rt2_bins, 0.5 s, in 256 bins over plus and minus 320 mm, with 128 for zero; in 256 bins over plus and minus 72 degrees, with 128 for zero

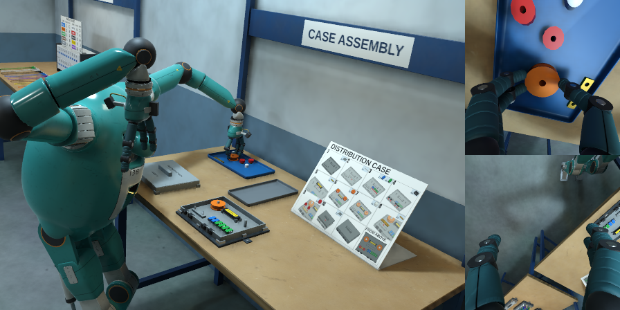R 298 -400 381, 1 0 -100, 0 100 0, 126, tips 0 -75 146, 12 74 147, -12 74 147. L 359 660 27, 0 1 -100, -45 -89 -1, 47, tips 0 32 146, 12 -32 146, -12 -32 147. Base. Camera 678 -1378 780, -15 93 -34, 98 19 9

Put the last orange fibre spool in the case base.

0 128 128 128 128 128 128 0 128 128 128 128 128 128 128 128 128 130 120 138 128 128 128 193 128 126 128 128 129 128 128 130 128 128 128 128
